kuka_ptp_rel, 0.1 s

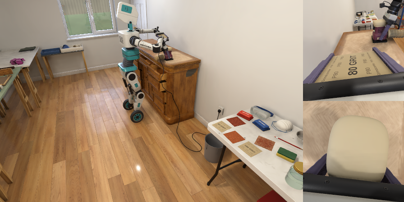R joints 70 67 -66 126 -112 87 59, 455 -282 977, 37 -1 -93, -5 -100 -1, 98. L joints 90 40 -92 57 -19 67 -83, 621 112 1124, 11 -94 -31, -99 -12 0, 111. Torso joints 388. Base. Camera -663 -2269 1669, 34 79 -52, 91 -42 -4

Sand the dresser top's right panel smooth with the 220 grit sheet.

R: PTP_REL {A1 0.20, A2 -1.79, A3 -0.19, A4 0.11, A5 -0.55, A6 1.02, A7 1.52}
R: GRIP(87.8)
L: GRIP(100.0)
